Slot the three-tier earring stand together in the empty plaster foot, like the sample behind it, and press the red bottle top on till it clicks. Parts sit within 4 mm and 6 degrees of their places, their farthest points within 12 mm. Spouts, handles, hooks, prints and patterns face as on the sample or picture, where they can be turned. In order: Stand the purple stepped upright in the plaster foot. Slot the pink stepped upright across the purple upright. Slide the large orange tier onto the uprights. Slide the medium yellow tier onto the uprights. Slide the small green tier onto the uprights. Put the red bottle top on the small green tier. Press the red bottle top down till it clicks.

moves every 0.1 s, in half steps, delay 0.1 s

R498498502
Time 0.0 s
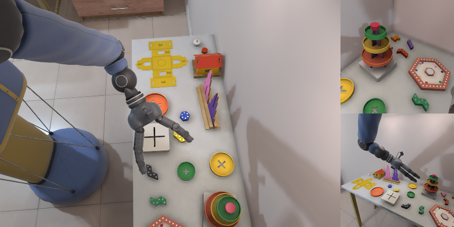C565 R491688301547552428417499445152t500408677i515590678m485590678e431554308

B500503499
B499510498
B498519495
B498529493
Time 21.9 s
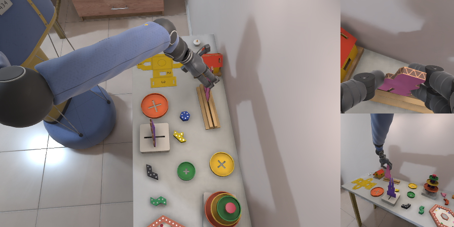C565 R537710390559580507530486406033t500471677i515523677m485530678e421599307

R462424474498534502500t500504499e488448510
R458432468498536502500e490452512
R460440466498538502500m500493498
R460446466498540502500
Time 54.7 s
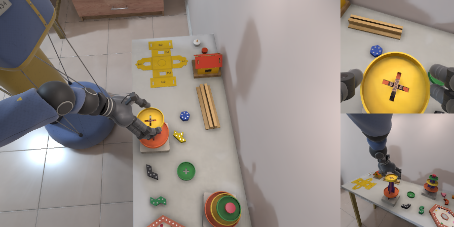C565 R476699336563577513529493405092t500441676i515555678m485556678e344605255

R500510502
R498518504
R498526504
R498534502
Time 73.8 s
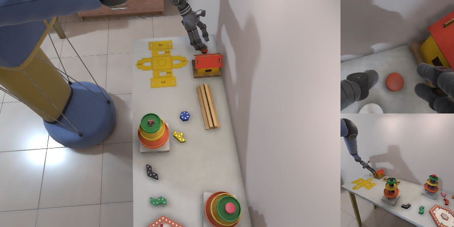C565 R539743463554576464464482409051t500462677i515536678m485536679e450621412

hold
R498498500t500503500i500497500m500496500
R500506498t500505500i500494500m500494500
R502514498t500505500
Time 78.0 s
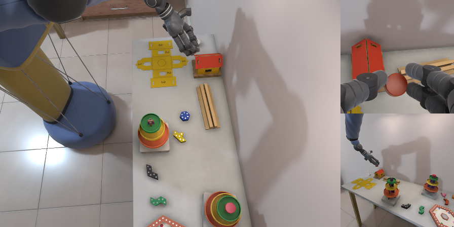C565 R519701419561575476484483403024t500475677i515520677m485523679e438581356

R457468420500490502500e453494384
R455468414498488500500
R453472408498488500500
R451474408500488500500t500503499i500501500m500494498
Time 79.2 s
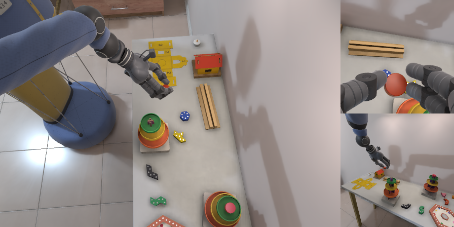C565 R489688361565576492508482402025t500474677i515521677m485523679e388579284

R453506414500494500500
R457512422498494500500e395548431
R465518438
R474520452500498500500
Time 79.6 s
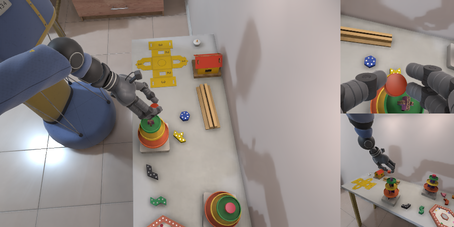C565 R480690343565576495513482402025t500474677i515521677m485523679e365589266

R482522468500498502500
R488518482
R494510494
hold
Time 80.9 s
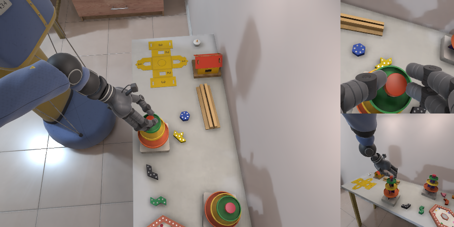C565 R476698336564576490513477404025t500474677i515521677m485523679e360595262

R498504502
hold
hold
hold
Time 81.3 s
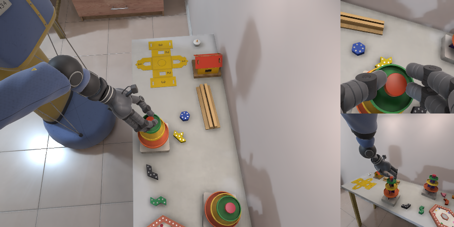C565 R476699336564576490513477404025t500474677i515521677m485523679e360595263

R498498504m500496499
Rt500501500m500499500
Rt500499500i500501500m500501500
R498494502t500497500i500503500m500502500
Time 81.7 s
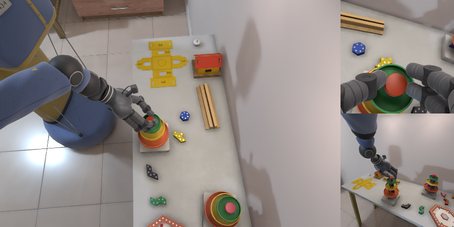C565 R476700336564576490513477404026t500474677i515521677m485524679e361595263

R498488502t500496500i500504500m500503500
R498482502t500495500i500505500m500504500
R498478504t500498500i500505500m500505499
R498476504m500503499
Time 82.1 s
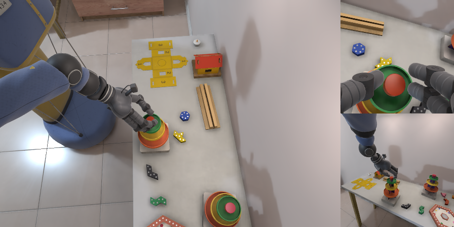C565 R476697336564576490513477404034t500469677i515525677m485527679e360594263

R500476504
R500480502i500502501
R498488502
hold
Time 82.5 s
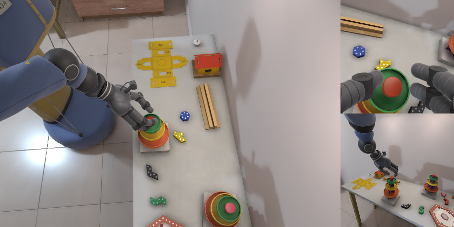C565 R476694336564576490513477404037t500469677i515529678m485529678e359592263

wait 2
Rt500505500i500494500m500495500
hold
Rt500505500i500494500m500495500
Rt500505500i500494500m500495500
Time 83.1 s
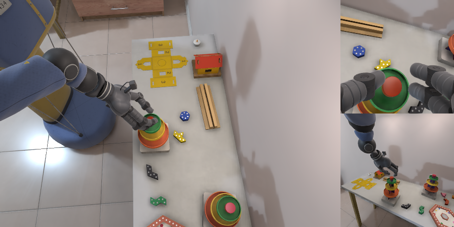C565 R476693336564576490513477404030t500473677i515526678m485526678e359592263

Rt500505500i500494500m500495500
Rt500505500i500494500m500495500
Rt500505500i500494500m500495500
Rt500505500i500494500m500495500
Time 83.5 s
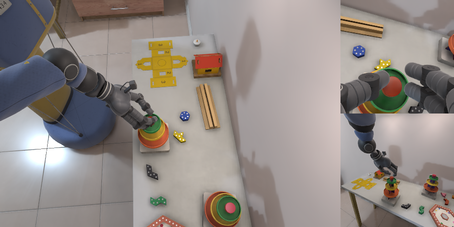C565 R476693336564576490513477404019t500479677i515519678m485521678e359592263

Rt500505500i500494500m500495500
Rt500505500i500494500m500495500
Rt500505500i500494500m500495500
Rt500505500i500494500m500495500
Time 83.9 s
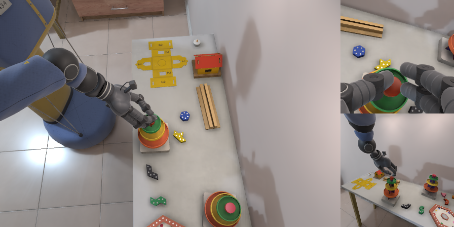C565 R476693336564576490513477404006t500485677i515512679m485515678e359592263

Rt500505500m500495500
Rt500504500m500495500
Rt500506497i500495497m500495498
Rt500514493i500489494m500489495
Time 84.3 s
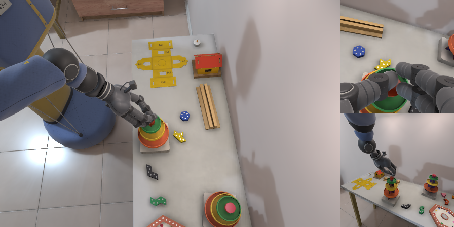C565 R476693336564576490513477404000t500491677i515507679m485509678e359592263

Rt500520490i500484492m500485493
Rt500517492i500487494m500488495
Rt500510495i500492496m500493497
R500500506t500502499i500497499m500499500
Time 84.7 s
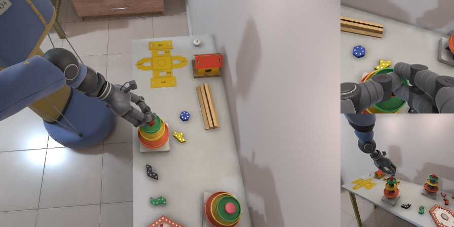C565 R476693336564576490513477404000t500495675i515504677m485505677e359592263

R504506512t500497501i500501501m500502501
R504512512t500498500i500501500
R502512508t500499500
R498510502
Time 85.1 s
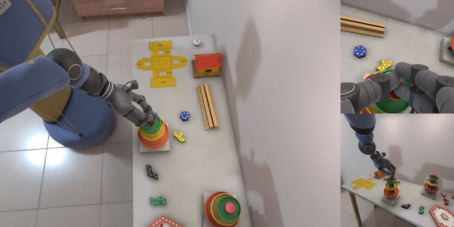C565 R477696338564576490513477404000t500493675i515506678m485506677e361593264

R496516502
R498522502i500499500e500516496
R500526500m500500501e498512496
R498528500e496516494
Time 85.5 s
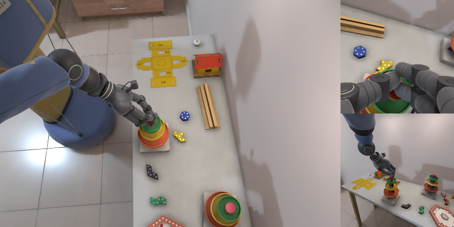C565 R477696338565575490512476404000t500493675i515506677m485507676e362593264

R498530500
R498530500t500501500
Ri500499500
R498524500
R496514500
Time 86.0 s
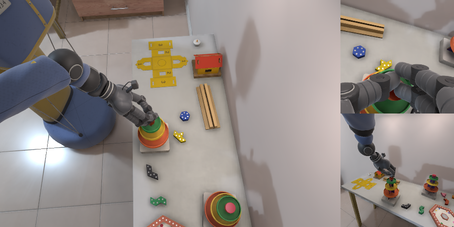C565 R477696338565575489512475404000t500493675i515506678m485507675e363593264

R496506500
R498498502
R498488502
R496480502
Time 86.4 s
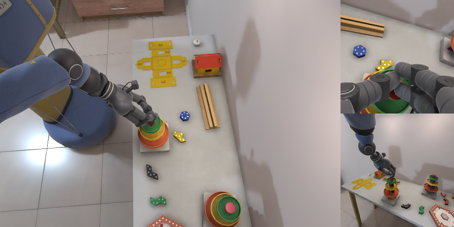C565 R477696338564576490513476404000t500493676i515505678m485507676e362593264

R496478502
R496486504
hold
hold
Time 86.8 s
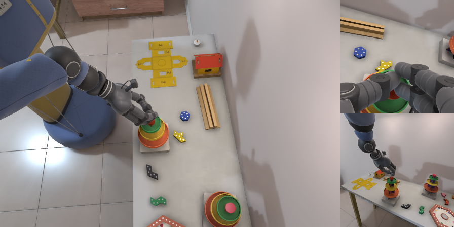C565 R477693337564576490513477404000t500493676i515505678m485507677e361592264

hold
R498486504t500497500i500503500m500504500
R492472504t500480503i500518502m500518502
R478458506t500464502i500534502m500530502e474486494
R462452508t500462500i500538500m500533500e464482492
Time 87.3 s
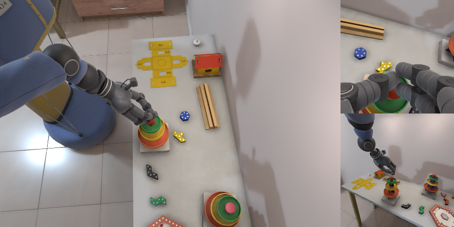C565 R477692338564576490513477404000t500491676i515507678m485509677e360591264

R444454510t500473498i500529498m500526499e456488488
R432462513i500517499m500518499e450492486
R430470513i500508499e452494486
R436476513i500503500e458498488
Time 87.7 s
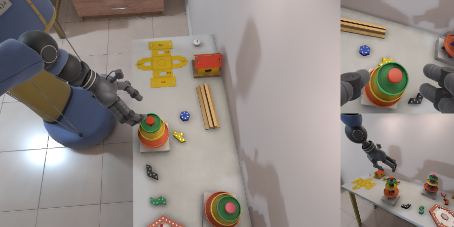C565 R466682339565575490513477404075t500449676i515547678m485546678e351586262

R452482510e468500490
R468488508
R484494506
hold
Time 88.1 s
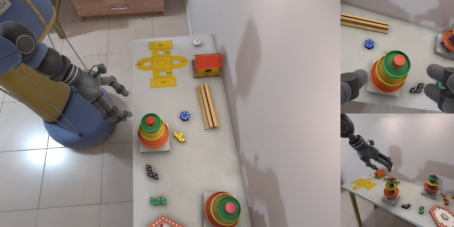C565 R455678341565575490513477404080t500448676i515550678m485550678e345585261

hold
hold
hold
hold
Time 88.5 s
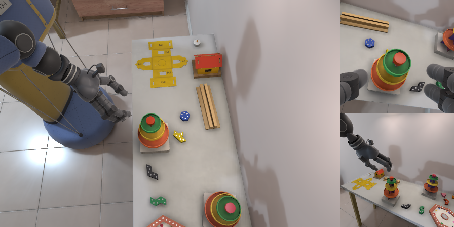C565 R455678341564576490513477404080t500448676i515550678m485550678e345584261

hold
hold
hold
hold
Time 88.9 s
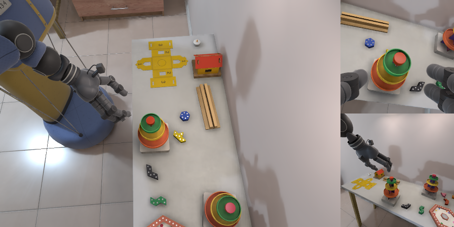C565 R455678341564576490513477404080t500448676i515550678m485550678e346584261

hold
hold
hold
hold
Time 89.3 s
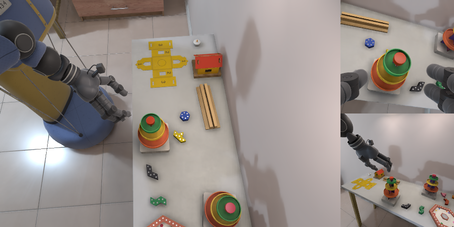C565 R455678341564576490513477404080t500448676i515550678m485550678e346584261

done
